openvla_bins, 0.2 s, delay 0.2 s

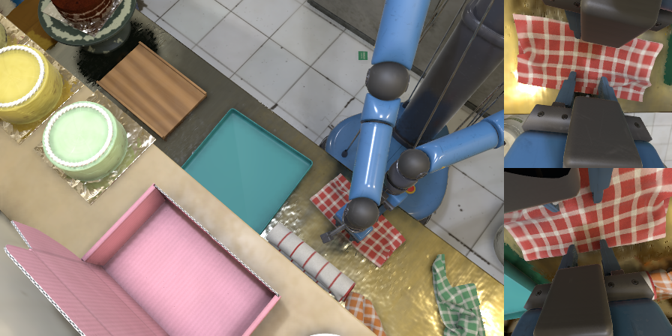R 273 176 1225, 5 31 95, 65 71 -27, 44. L 338 118 1239, -30 57 76, -65 -71 27, 44. Base. Camera 2078, -5 -33 -94

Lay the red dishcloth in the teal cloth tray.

128 128 130 127 128 127 113 128 129 129 128 128 127 120 128 128 128
